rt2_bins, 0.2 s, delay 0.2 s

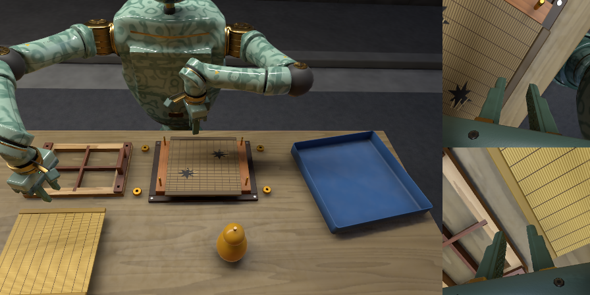R 582 -308 98, 1 4 -100, 96 -29 0, 28. L 337 76 98, 1 -4 -100, -96 -28 0, 28. Base. Camera 1026 94 800, -65 7 -76, 5 100 5

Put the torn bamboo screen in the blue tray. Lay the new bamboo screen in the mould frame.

0 133 131 125 126 129 144 190 126 135 123 131 128 111 190 128 128 128
